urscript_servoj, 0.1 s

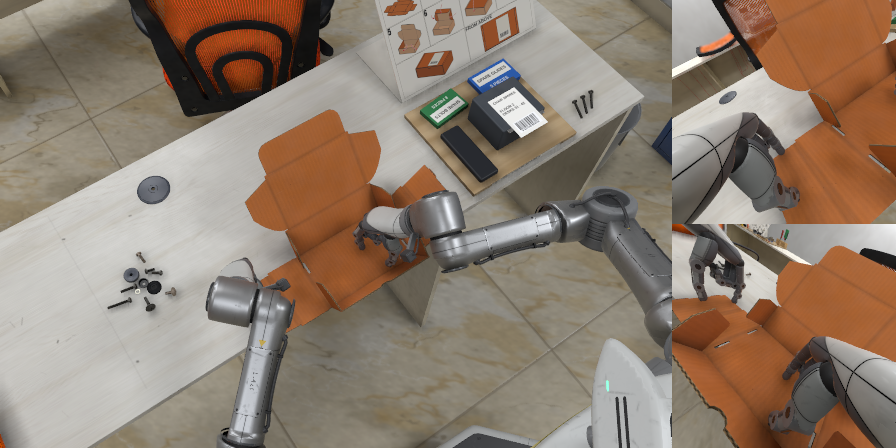R joints 52 35 -57 115 40 -77 62, 608 -4 20, -11 14 -98, 93 36 -6, 32, tips 13 18 134, 16 85 135, 7 47 80, -11 43 71. L joints 33 41 -22 110 47 -88 41, 649 243 24, -17 -20 -97, -98 11 15, 33, tips 13 -18 134, 15 -88 136, 7 -47 80, -11 -43 71. Torso joints 575. Base. Camera 120 372 1302, 41 -24 -88, -52 -86 -1
servoj([0.9095, 0.6041, -1.0010, 1.9996, 0.6949, -1.3515, 1.0892]) # right
rq_move(177) # right
set_thumb([0.013, 0.018, 0.134]) # right
set_index([0.016, 0.085, 0.135]) # right
set_middle([0.007, 0.047, 0.080]) # right
set_ring([-0.011, 0.043, 0.071]) # right
servoj([0.5832, 0.7113, -0.3926, 1.9252, 0.8250, -1.5325, 0.7207]) # left
rq_move(173) # left
set_thumb([0.013, -0.018, 0.134]) # left
set_index([0.015, -0.088, 0.136]) # left
set_middle([0.007, -0.047, 0.080]) # left
set_ring([-0.011, -0.043, 0.071]) # left
set_torso([0.575])
set_base([0.000, 0.000, 0.0000])

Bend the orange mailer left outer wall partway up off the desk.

servoj([0.9081, 0.5972, -1.0081, 1.9805, 0.7159, -1.3530, 1.0825]) # right
rq_move(167) # right
set_index([0.016, 0.093, 0.136]) # right
servoj([0.5277, 0.7290, -0.3195, 1.9881, 0.8622, -1.5207, 0.7561]) # left
rq_move(183) # left
set_index([0.016, -0.079, 0.136]) # left
set_base([0.000, 0.000, -0.0001])
